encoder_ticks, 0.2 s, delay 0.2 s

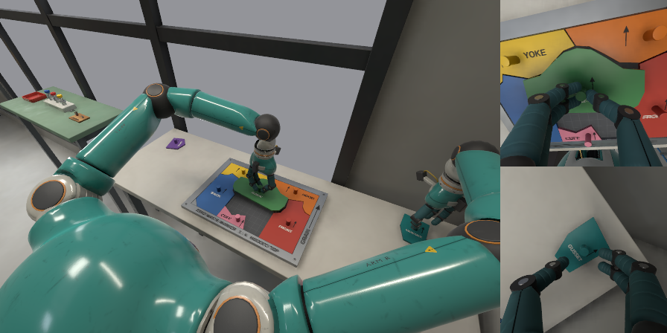R joints 132 82 -121 61 118 -79 38, 581 -509 54, 3 -2 -100, 77 -63 4, 43, tips 0 -31 146, 12 30 147, -12 29 147. L joints 135 34 -93 87 -68 82 -24, 476 -42 49, 0 6 -100, -21 -98 -6, 5, tips 0 11 145, 12 -11 147, -12 -11 146. Torso joints 389. Base. Camera 12 -284 597, 64 39 -66, 50 -86 -2
3554,2975,675,2746,3393,1146,2482,43,0,-31,146,12,30,147,-12,29,147,3589,2430,988,3040,1274,2977,1778,5,0,11,145,12,-11,147,-12,-11,146,389,0,0,2048

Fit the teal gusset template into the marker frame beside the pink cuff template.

3534,2970,679,2757,3393,1168,2499,13,0,-16,146,12,16,146,-12,14,147,3587,2437,984,3053,1265,2961,1810,0,0,7,144,12,-6,145,-12,-8,146,389,0,0,2048
